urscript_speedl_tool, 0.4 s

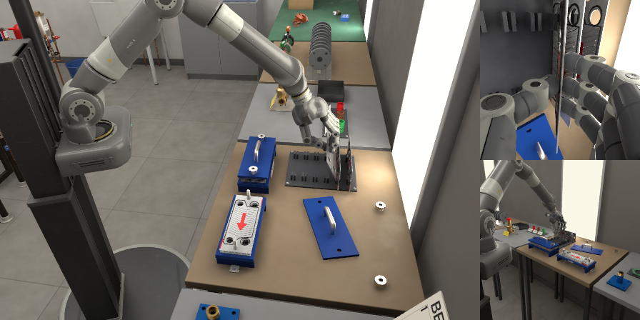R 250 683 1041, 47 88 -9, 86 -48 -17, 0, tips 0 -13 175, 30 11 178, 0 11 178, -30 10 178. Base. Camera 1647, -3 58 82, 100 5 0

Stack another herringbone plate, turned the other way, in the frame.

speedl(in_tool([-0.070, 0.025, -0.160, 0.21, -0.04, 0.68]), a=5)
rq_move(255)
set_thumb([0.000, 0.000, 0.000])
set_index([0.000, 0.000, 0.000])
set_middle([0.000, 0.000, 0.000])
set_ring([0.000, 0.000, 0.000])
set_base([0.000, 0.000, 0.000])
